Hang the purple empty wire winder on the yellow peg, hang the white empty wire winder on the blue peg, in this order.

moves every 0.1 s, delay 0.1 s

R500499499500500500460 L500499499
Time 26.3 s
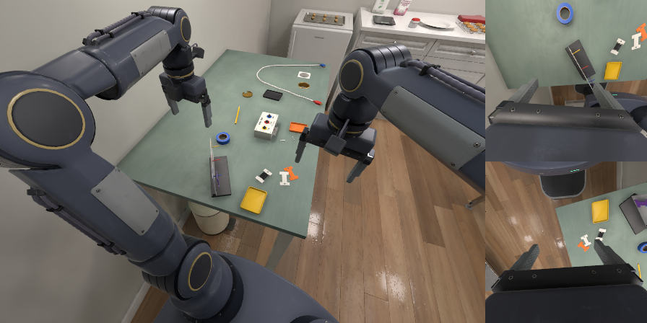C551 R546595320500600500412500547110e570535246 L460595366500600500588500453110e441536290

R498501500500501502460
R494505502500503504460
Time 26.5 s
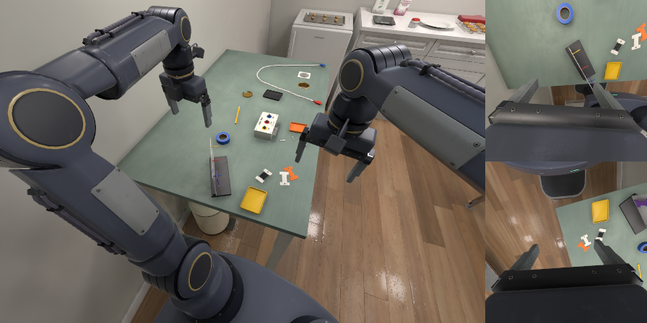C551 R545595321500600500412500547110e569535246 L460595366500600500588500453110e441536290

R489509504499505507500
R485512506498507510500
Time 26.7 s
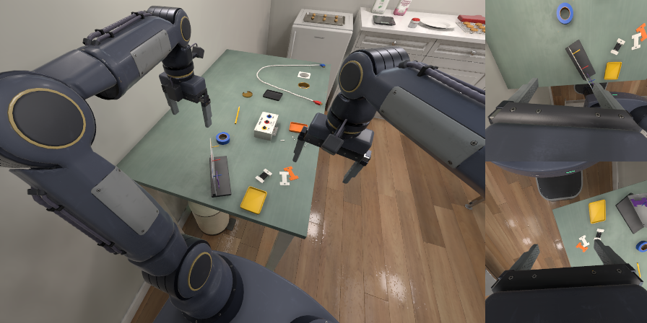C551 R544597321496600500414497550105e570535247 L460595366500600500588500453110e441536290

R481514508497509512460
R478517510496510514460 L501499498
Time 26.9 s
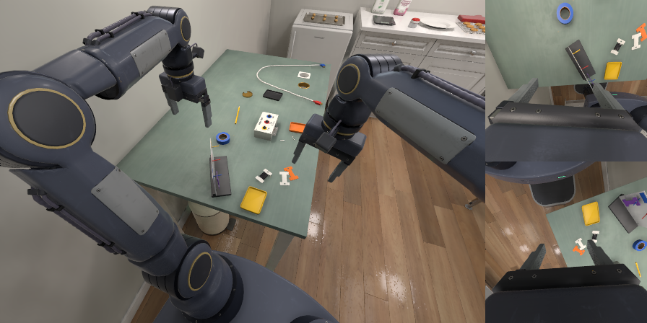C551 R540600323488599498417491555076e570535249 L460595366500600500588500453110e441536290

R476518511496511515467
R477517510495511514500
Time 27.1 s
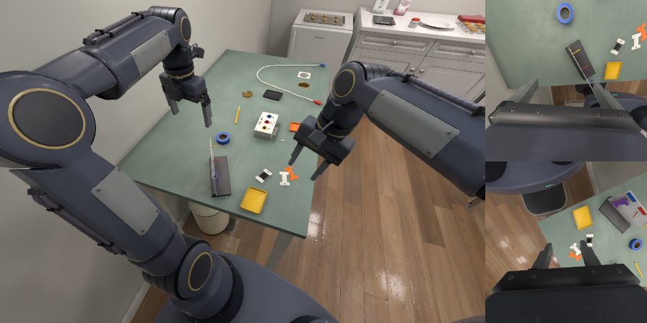C551 R535604326477597496423484562047e570536252 L461595366500600500588500453110e441536290

R476518510495510515500
R476518510494510515500
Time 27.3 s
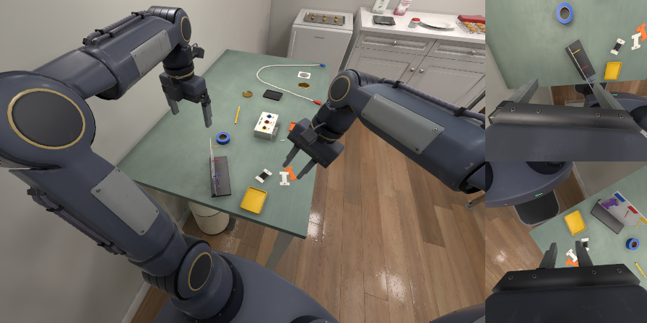C551 R529608328466594494430479569036e570538256 L461595366500600500588500453110e441536290

R477517510493510515500
R477516510493510514500
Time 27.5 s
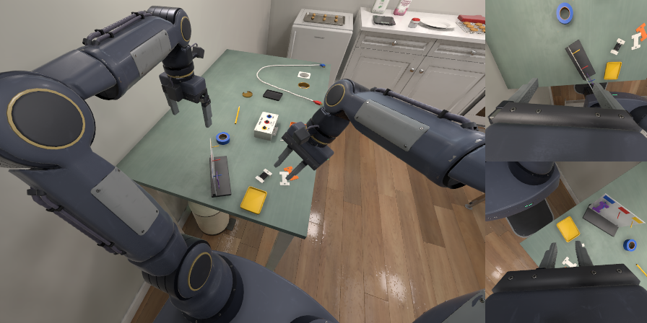C551 R524612331456589492438476575036e570540261 L461595366500600500588500453110e441536290

R476517510493510515500
R477517509492509515500
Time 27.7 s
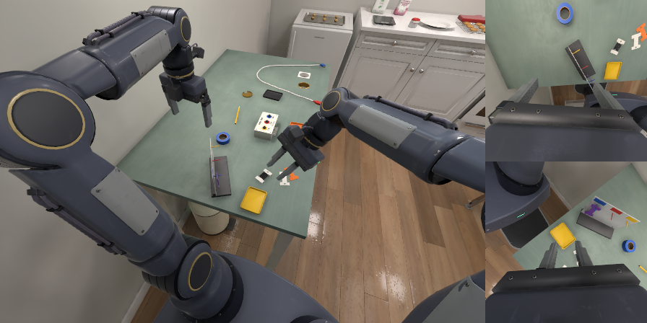C551 R519615333446584491447474581036e571542265 L461595366500600500588500453110e441536290

R478517509491509514500
R477516509491508514500
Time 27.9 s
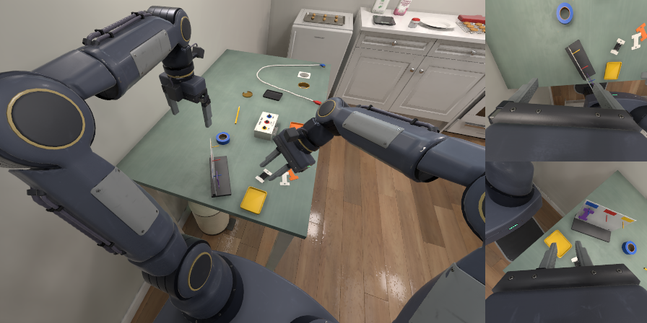C551 R514619335436576490455475586036e572545270 L461595366500600500588500453110e441536290

R477517508491508514500
R477516508490507514500
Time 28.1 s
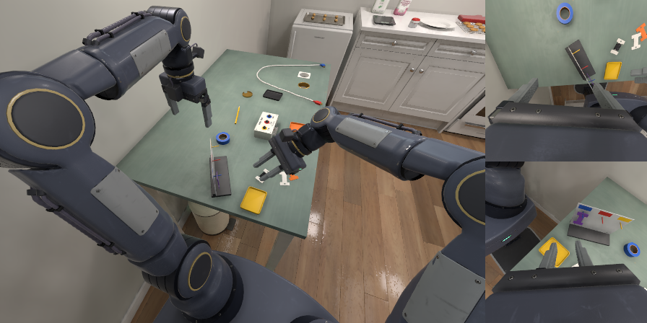C551 R509623338428569488463477590036e572549275 L460595366500600500588500453110e441536290

R477517508489507514500
R478516508489507514500
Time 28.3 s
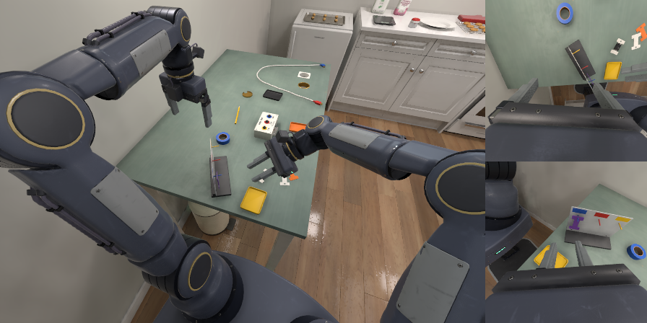C551 R503627340421560487470481594036e573554281 L460595366500600500588500453110e441536290

R478516506489506514500
R478516505489505514500
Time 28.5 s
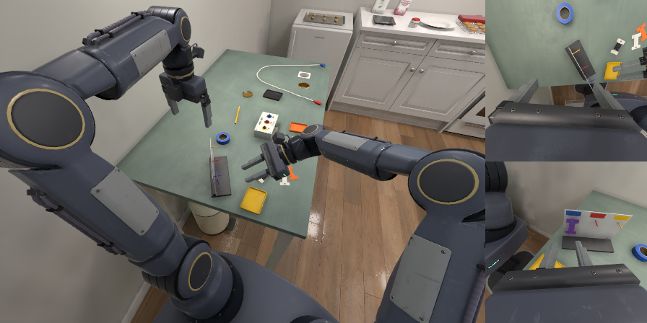C551 R498631341414550486477487596036e574559286 L460595366500600500588500453110e441536290

R481514504490504512500
R484512502492503510500
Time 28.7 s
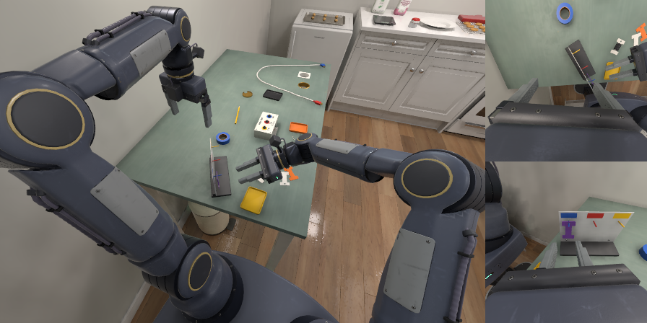C551 R493634343409540485481493598036e575566291 L460595366500600500588500453110e441536290

R488508500494503507500
R494505499496502504500
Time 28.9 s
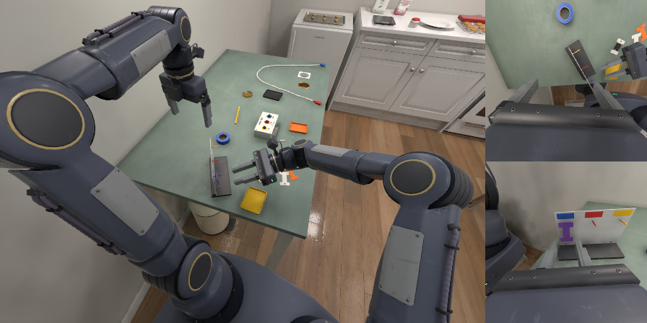C551 R490637343407533485483498599036e575571295 L460595366500600500588500453110e441536290

R497502498498501503500
R499500498
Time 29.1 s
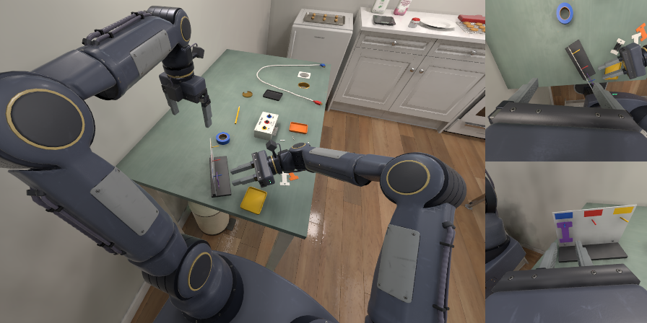C551 R489638343406530485485500599036e575574296 L460595366500600500588500453110e441536290

hold
hold
